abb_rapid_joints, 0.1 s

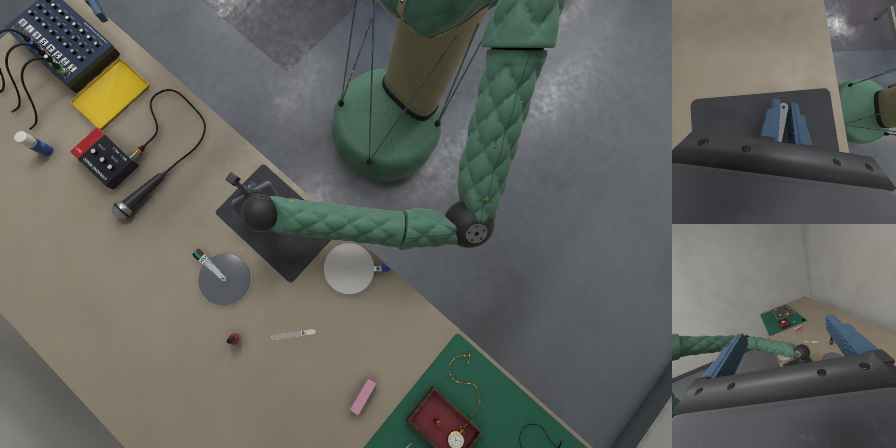R joints 44 42 -18 124 -75 53 -18, 675 -130 537, 23 97 -7, 97 -23 -3, 110. L joints 44 35 -57 98 -95 74 -57, 729 48 24, -14 -60 -79, -97 23 0, 12. Torso joints 729. Camera 773 435 1071, -14 -13 -98, -72 69 1
T_ROB_R: MoveAbsJ [43.6,42.3,-18.3,123.6,-75.3,53.5,-18.4], vmax, fine, tool0;
T_ROB_R: g_MoveTo 110.0;
T_ROB_L: MoveAbsJ [43.6,35.5,-56.5,97.9,-94.7,74.0,-57.0], vmax, fine, tool0;
T_ROB_L: g_MoveTo 12.1;
Set_torso [728.9];

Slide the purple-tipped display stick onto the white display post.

T_ROB_R: MoveAbsJ [43.6,42.3,-18.3,123.7,-75.4,53.4,-18.4], vmax, fine, tool0;
T_ROB_L: MoveAbsJ [43.5,35.9,-56.5,99.3,-94.9,74.0,-56.0], vmax, fine, tool0;
T_ROB_L: g_MoveTo 0.0;
